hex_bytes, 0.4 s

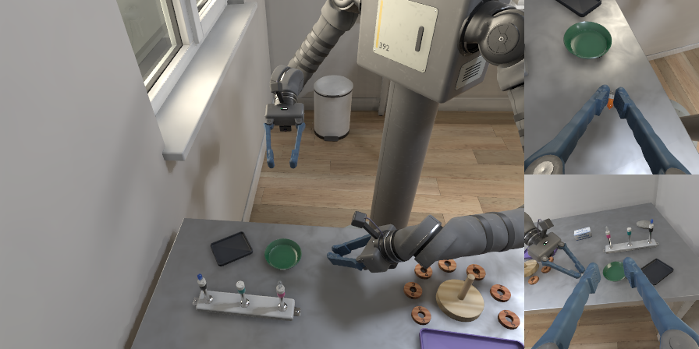R -6 594 704, -11 35 -93, -99 0 12, 38. L 108 753 530, -58 70 42, 59 0 81, 8. Camera 1583, -6 67 74, 100 9 0

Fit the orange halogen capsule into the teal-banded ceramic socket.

800800800800800800B1F8577FE7AB800800800FFF
